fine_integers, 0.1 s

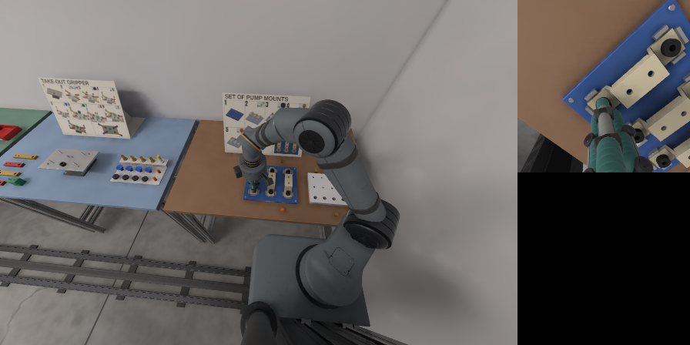R 387 230 904, 1 0 -100, 100 -1 1, 12. Base. Head 5 56. Camera 11 175 1587, 56 5 -83, 9 -100 0
38680,22983,90420,22264,22147,100,1205,0,0,0,857,9774

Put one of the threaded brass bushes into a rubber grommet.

38680,22983,90320,22258,22137,100,0,0,-6,0,849,9774
